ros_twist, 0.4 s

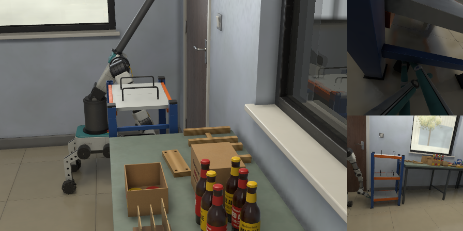R 361 -549 38, -5 -87 -49, -96 18 -21, 48, tips 0 79 173, -1 8 213, 2 -4 212. Base. Camera 228 -3145 1620, 10 94 -34, 99 -11 -1

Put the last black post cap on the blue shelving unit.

twist: {linear: {x: 0.008, y: 0.047, z: -0.003}, angular: {x: 0.00, y: 0.00, z: 0.00}}
gripper: {position: 0.046}
thumb: {thumb_x: 0.000, thumb_y: 0.000, thumb_z: 0.000}
index: {index_x: -0.004, index_y: -0.004, index_z: -0.001}
middle: {middle_x: 0.000, middle_y: 0.004, middle_z: 0.002}
cmd_vel: {linear: {x: 0.000, y: 0.000}, angular: {z: 0.000}}
